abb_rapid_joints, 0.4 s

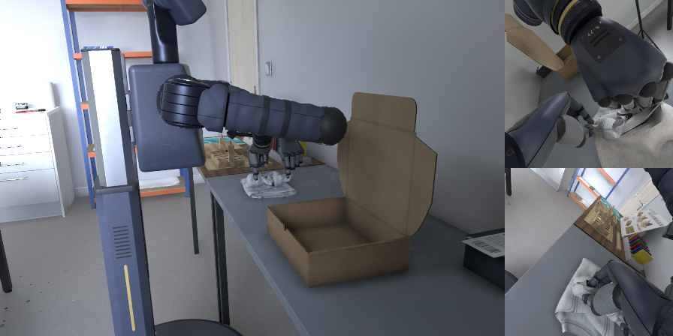R joints 79 14 -98 116 61 -51 24, 327 127 65, 0 0 -100, 8 100 0, 0, tips 14 41 123, 17 56 124, 7 45 62, -10 43 56, -22 42 51. L joints 86 50 -103 109 110 -47 -49, 440 111 64, 0 -1 -100, 9 100 -1, 0, tips 9 -42 122, 17 -55 124, 7 -45 63, -10 -43 56, -22 -42 51. Torso joints 636. Base. Camera -38 -1119 433, 27 93 -25, 96 -28 -4
T_ROB_R: MoveAbsJ [78.6,13.6,-97.9,116.2,60.9,-50.8,24.3], vmax, fine, tool0;
T_ROB_R: g_MoveTo 0.0;
T_ROB_R: Set_thumb [14.2,40.6,122.8];
T_ROB_R: Set_index [16.5,55.5,124.4];
T_ROB_R: Set_middle [6.6,45.0,62.5];
T_ROB_R: Set_ring [-10.0,43.1,55.9];
T_ROB_R: Set_little [-21.8,42.0,51.1];
T_ROB_L: MoveAbsJ [86.1,49.8,-102.8,108.7,110.5,-47.5,-48.8], vmax, fine, tool0;
T_ROB_L: g_MoveTo 0.0;
T_ROB_L: Set_thumb [9.5,-41.5,122.3];
T_ROB_L: Set_index [16.9,-55.0,123.8];
T_ROB_L: Set_middle [6.9,-44.5,63.0];
T_ROB_L: Set_ring [-9.7,-43.1,55.8];
T_ROB_L: Set_little [-21.8,-41.5,51.1];
Set_torso [636.1];
Set_base [0.0,0.0,0.0];

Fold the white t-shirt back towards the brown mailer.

T_ROB_R: MoveAbsJ [76.0,16.8,-100.0,116.9,57.8,-48.8,23.2], vmax, fine, tool0;
T_ROB_R: Set_thumb [19.0,70.8,107.1];
T_ROB_R: Set_index [22.5,25.6,107.5];
T_ROB_R: Set_middle [6.5,45.1,62.5];
T_ROB_R: Set_ring [-10.1,43.4,55.7];
T_ROB_R: Set_little [-21.4,42.0,51.1];
T_ROB_L: MoveAbsJ [84.8,45.9,-105.3,107.4,108.0,-43.7,-47.5], vmax, fine, tool0;
T_ROB_L: Set_thumb [18.1,-62.5,113.2];
T_ROB_L: Set_index [19.8,-36.4,114.7];
T_ROB_L: Set_middle [6.9,-44.3,63.2];
T_ROB_L: Set_ring [-9.9,-43.4,55.6];
T_ROB_L: Set_little [-21.4,-41.6,51.8];
